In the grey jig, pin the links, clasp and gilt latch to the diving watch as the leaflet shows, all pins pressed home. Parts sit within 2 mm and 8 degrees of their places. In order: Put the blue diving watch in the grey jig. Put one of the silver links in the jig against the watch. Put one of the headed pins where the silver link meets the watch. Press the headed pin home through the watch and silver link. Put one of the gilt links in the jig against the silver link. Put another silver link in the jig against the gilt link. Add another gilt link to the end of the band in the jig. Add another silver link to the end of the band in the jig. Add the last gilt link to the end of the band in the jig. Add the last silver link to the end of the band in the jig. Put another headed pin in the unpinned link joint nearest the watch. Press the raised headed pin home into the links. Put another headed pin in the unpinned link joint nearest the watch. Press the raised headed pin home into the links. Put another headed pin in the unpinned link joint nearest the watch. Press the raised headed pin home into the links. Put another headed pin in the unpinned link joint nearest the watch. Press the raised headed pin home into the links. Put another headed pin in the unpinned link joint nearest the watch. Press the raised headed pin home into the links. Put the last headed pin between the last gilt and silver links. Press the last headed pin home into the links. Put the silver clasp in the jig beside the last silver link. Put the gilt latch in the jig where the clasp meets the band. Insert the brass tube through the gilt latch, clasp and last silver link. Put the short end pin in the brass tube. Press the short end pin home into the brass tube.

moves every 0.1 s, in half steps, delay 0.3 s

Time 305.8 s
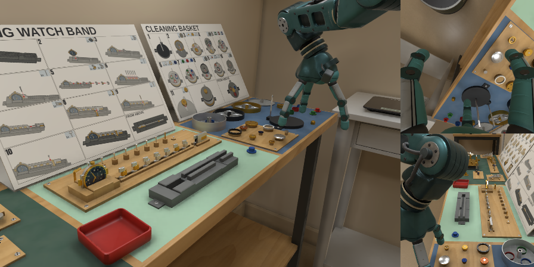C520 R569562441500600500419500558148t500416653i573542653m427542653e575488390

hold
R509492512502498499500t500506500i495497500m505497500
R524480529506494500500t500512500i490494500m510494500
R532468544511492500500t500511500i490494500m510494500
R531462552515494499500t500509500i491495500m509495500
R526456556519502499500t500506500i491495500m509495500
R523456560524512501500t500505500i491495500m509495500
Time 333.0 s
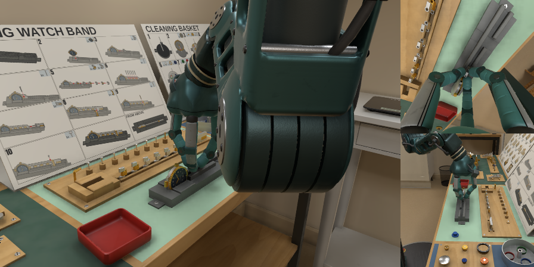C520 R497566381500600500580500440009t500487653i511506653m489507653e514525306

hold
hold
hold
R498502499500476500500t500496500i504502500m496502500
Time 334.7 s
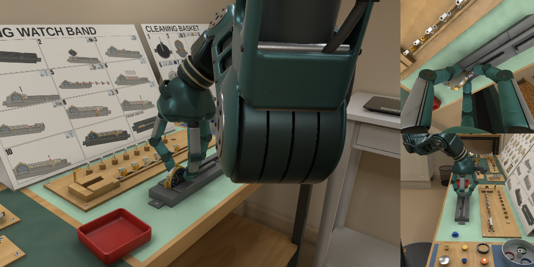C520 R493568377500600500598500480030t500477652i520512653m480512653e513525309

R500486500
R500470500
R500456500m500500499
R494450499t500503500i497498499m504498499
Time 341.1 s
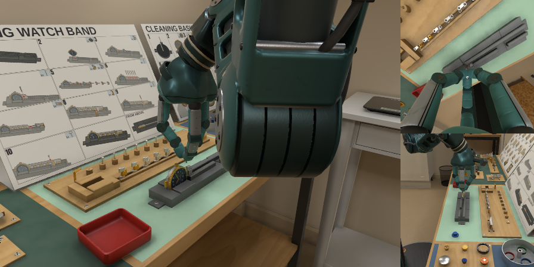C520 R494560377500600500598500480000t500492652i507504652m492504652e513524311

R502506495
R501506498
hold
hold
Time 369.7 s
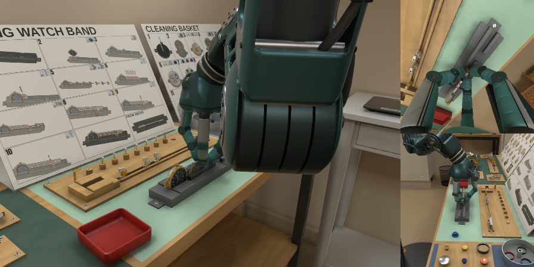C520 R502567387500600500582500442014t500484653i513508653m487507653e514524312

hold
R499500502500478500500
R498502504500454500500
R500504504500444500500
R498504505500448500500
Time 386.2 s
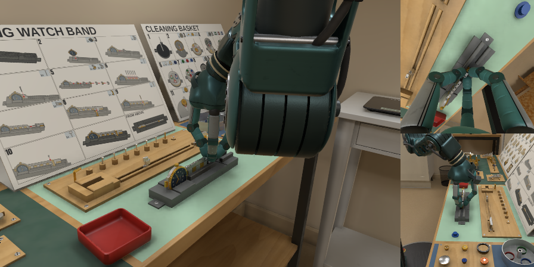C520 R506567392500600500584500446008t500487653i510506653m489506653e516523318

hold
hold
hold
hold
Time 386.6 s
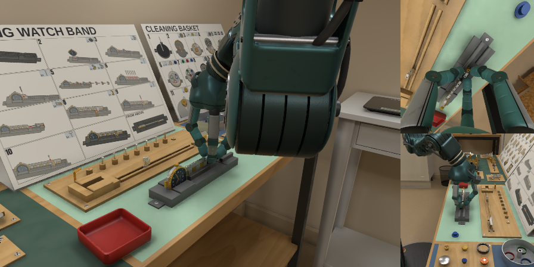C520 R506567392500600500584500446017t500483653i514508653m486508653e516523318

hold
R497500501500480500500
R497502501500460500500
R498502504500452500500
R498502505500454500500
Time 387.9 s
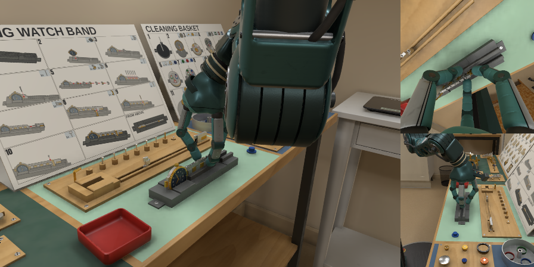C520 R503568390500600501598500480021t500481653i517510653m484509653e516522322

hold
R500490500
R500480500
R500466500
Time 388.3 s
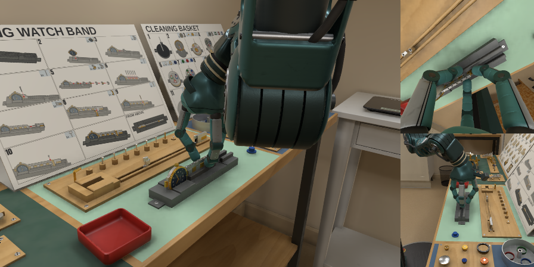C520 R503568390500600500598500480021t500481653i517510653m484509653e516522321

R494460499t500503500i497498500m502499500
R460468502t500502499i498499499m502499499
R421480505t500502500i498499500m502499500
R396492507t500501500
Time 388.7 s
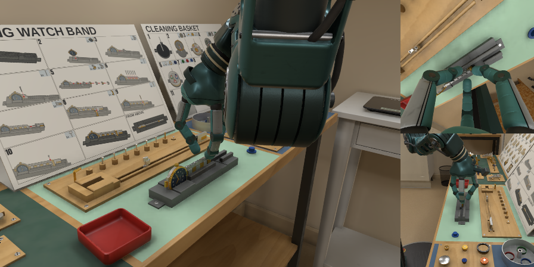C520 R503562389500600501598500480021t500481653i517510653m484509653e516522322

R390502506
R406516505
R430522504
R464518502
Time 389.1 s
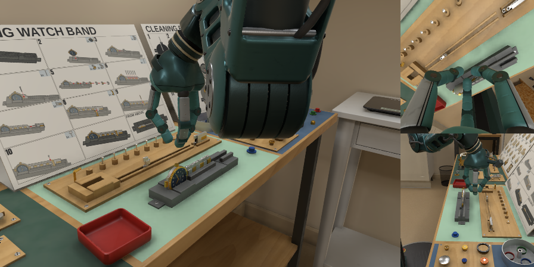C520 R486559391501600500598500480016t500484653i515508653m486508653e511521324

R489510500
hold
R500502500
hold
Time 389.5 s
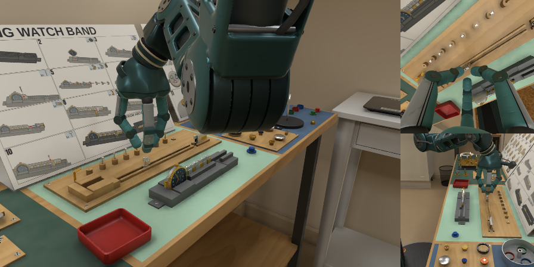C520 R473563391500600500598500480016t500484653i514508653m486508653e507520325

hold
R502516501
R500532500
R501530498
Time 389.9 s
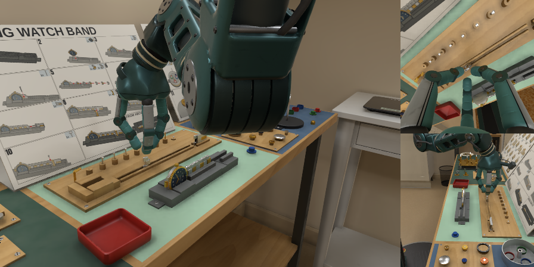C520 R473563391500600500598500480016t500484653i514508653m486508653e507520325

R500518500
R500508500
hold
hold
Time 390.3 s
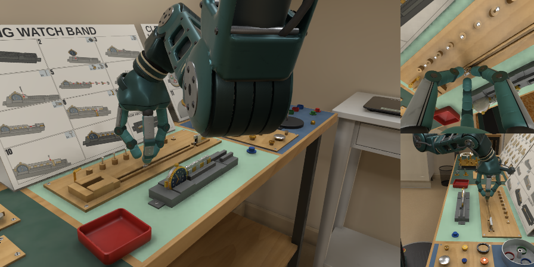C520 R473568391500600500598500480016t500484653i514508653m486508653e507521324

Rt500505500i495497500m505497500
R500500500
Rt500506500i495497500m505497500
Rt500506499i494497499m505497499
Rt500500499i494497499m501499499
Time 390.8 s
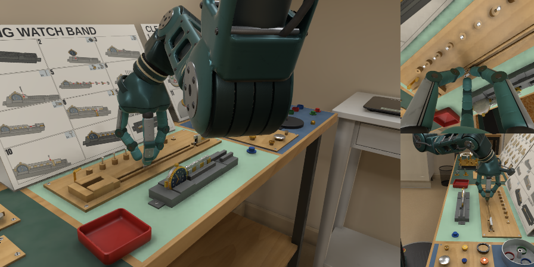C520 R473569391500600500598500480009t500487653i511507653m489506653e507521324

Rt500502499i497498498m503498498
Ri499500499
hold
Rm502498499
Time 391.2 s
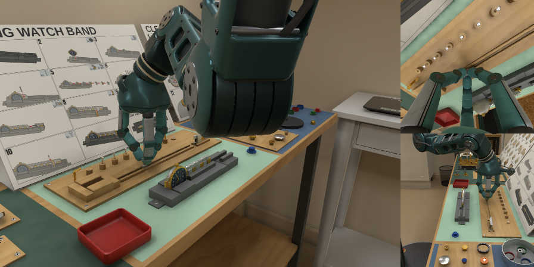C520 R474569391500600500598500480004t500489653i507504653m491505653e507521324

Ri499500499
hold
R500496500
R500488500
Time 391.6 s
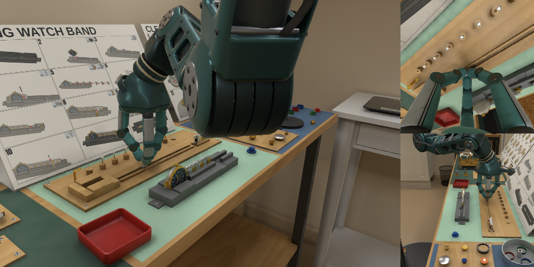C520 R473569391500600500598500480004t500489653i508504652m491505653e507521324

R500478500
R500470500
R516470503
R548476506
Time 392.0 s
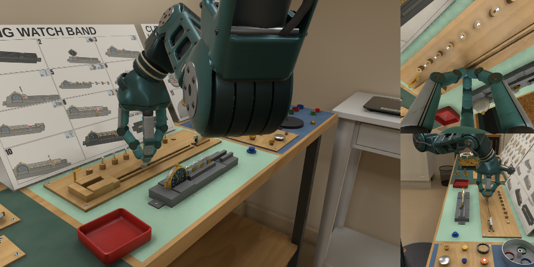C520 R473567391500600500598500480003t500489653i507504652m490505653e507521324

R575484509
R591492512
R597498512
R598500510
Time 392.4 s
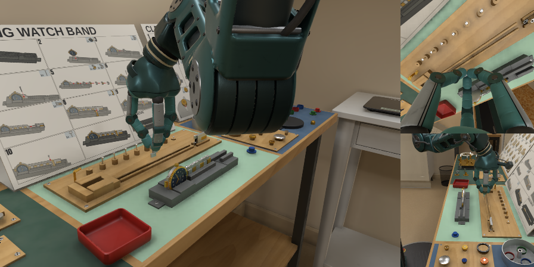C520 R482561392500600501598500480003t500489653i507504652m490505653e509520325

R588502508
R571506507
R545508507
R520508504
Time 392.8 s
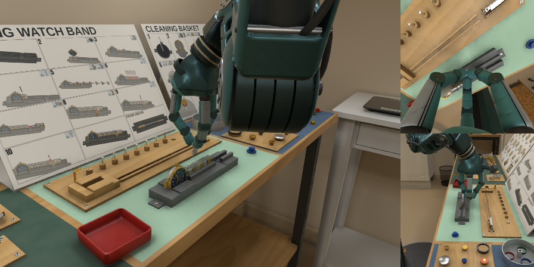C520 R500561394499600501598501480003t500489653i507504652m490505653e514520326

R504506502
hold
hold
hold
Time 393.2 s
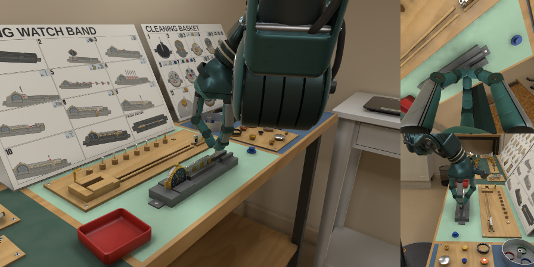C520 R509563396500600500598500480003t500489653i507504652m490505653e518520328

hold
R501510498
R501518498
R495516496
R490508493
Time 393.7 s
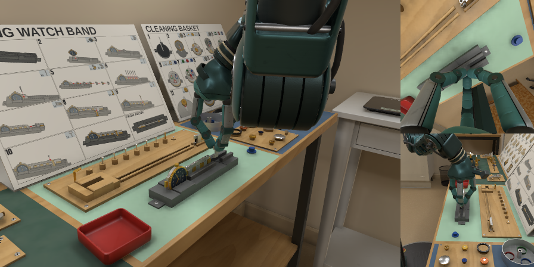C520 R509563395500600500598500480003t500489653i507504652m490505653e518520328

R490506493
R494504493
R496502494
R495500491
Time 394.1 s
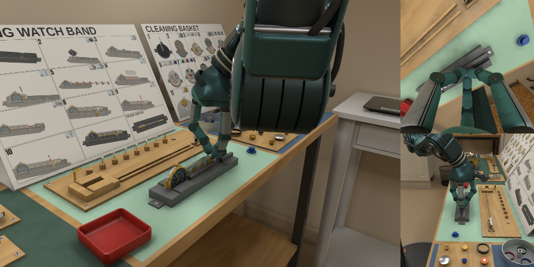C520 R507566394500600500598500480003t500489653i507504652m490505653e517520326

R495500491
R494500493m502499499
R495500496t500501500m501500500
Rt500499500i501500500m499500500
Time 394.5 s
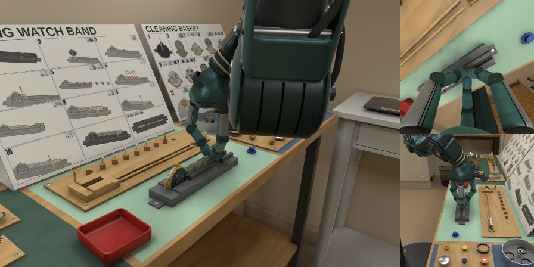C520 R506566393500600500598500480003t500490653i507504652m490505653e517521324

Rt500498500i501501500m499501500
Rt500498500i502501500m498501500
Rt500497500i503502500m497501500
Rt500496500i504502500m496502500
Ri504502500
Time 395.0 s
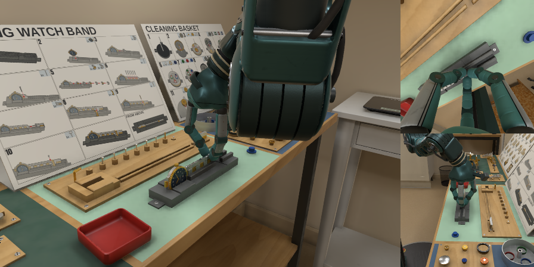C520 R506566392500600500598500480005t500488653i508505652m490506653e517521324

hold
Ri502501501
Rt500500499m500500499
R500500500
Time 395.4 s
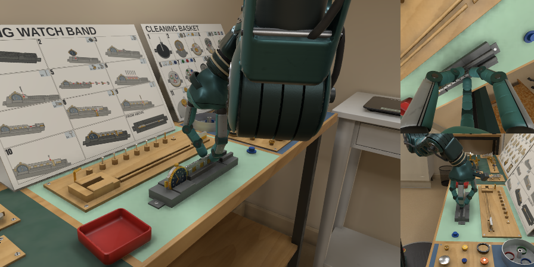C520 R506566392500600500598500480014t500484653i512507652m486508653e517521324

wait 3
R500492500
R500484500
R500474500
R494468499i499499499
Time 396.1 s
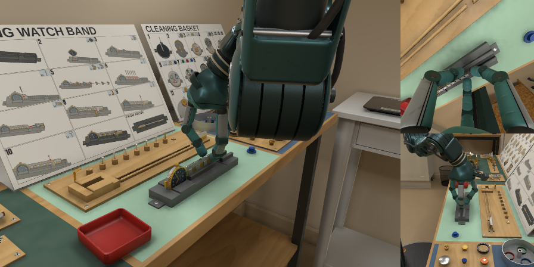C520 R506566392500600500598500480016t500484652i514508653m486508652e517521324

R460472497500508500500i498499499m501499500
R421482496500516500500t500501500i499500500
R398492494498520499500i499499500
R390496493500524500500
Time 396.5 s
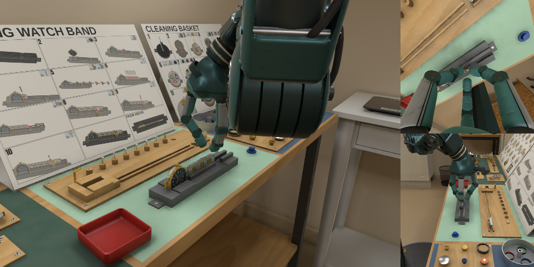C520 R502560392500600501597500478015t500484652i513508652m486508652e516521325

R386500491502528501500i501500500
R388502492501528503500
R390504493499528502500
R393508494500526500500
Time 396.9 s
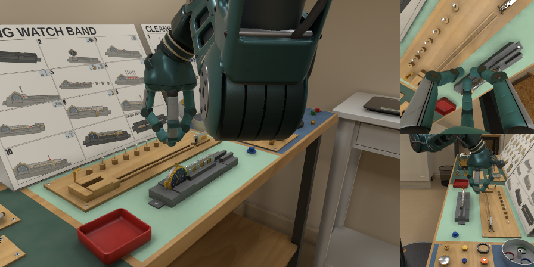C520 R483559391501600500593499464013t500485652i512507652m487508652e510521323

R408516495502524501500
R430518495501518503500
R462514496501510503500
R487508499
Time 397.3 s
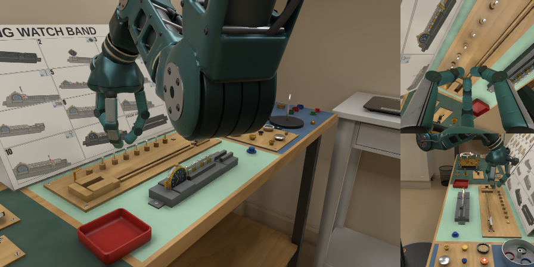C520 R457561389501600500583499444014t500485652i513508652m487508652e501520323

R502504501
R502502501500500500500
hold
hold
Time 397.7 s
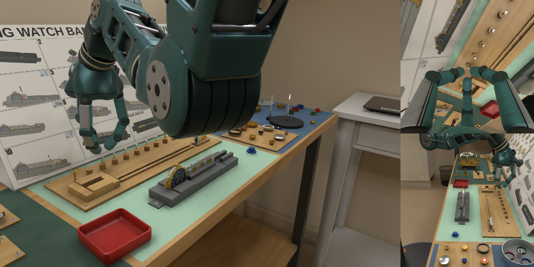C520 R452563389500600500580500440014t500485652i513508652m487508652e499520323

R500520500
R501538498
R503536499
R500520500
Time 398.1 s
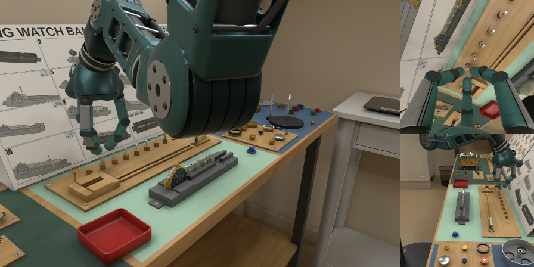C520 R452564389500600500580500440014t500485652i513508652m487508652e499520323

R500508500
hold
hold
Rt500502500i498499500m502499500
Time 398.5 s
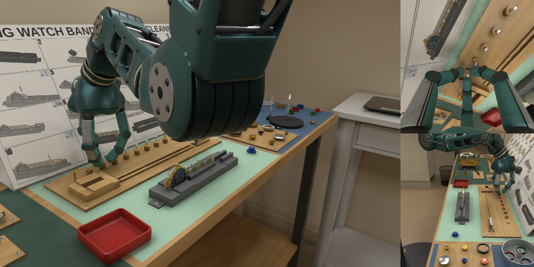C520 R453570389500600500580500440014t500485652i513508652m487508652e499520322

Rt500504500i496498500m504498500
Rt500504500
Rt500504500i496498500m504498500
Rt500504500i496498500m504498500
Rt500504500i496498500m504498500
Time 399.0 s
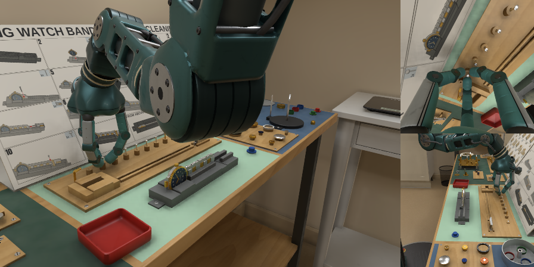C520 R453570389500600500580500440009t500488652i511507652m489506652e499520322

Rt500504500i495497500m504498500
Rt500501500i498499499m502499499
Rt500501499i497498498m503498498
hold
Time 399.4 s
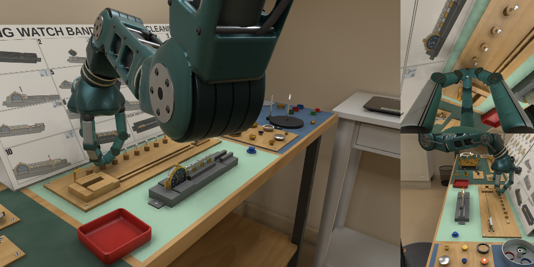C520 R453570389500600500580500440000t500492653i508504653m493504653e499520322

hold
hold
R500490500
R500480500
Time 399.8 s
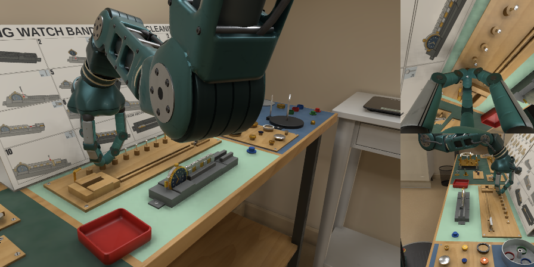C520 R453570389500600500580500440000t500492652i507504653m493504653e499520322

R499468502
R505462498
R539462491
R575468483
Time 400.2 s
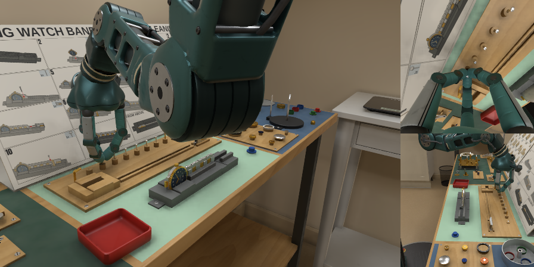C520 R453566389500600500580500440000t500492652i507504653m493504653e499520322

R602478477
R614488474
R618496471
R615498472
